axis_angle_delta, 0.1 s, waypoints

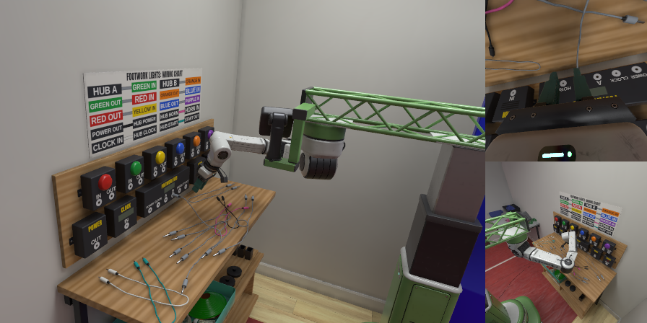R 837 -71 153, 46 -3 -89, 6 100 0, 30. Base. Camera 210 1095 753, 32 -89 -33, -92 -37 9

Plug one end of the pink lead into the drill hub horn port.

position: -2.1 -10.5 -2.3; rotation: 0.02 0.08 -1.00 19.7
base: 0.0 0.0 0.0
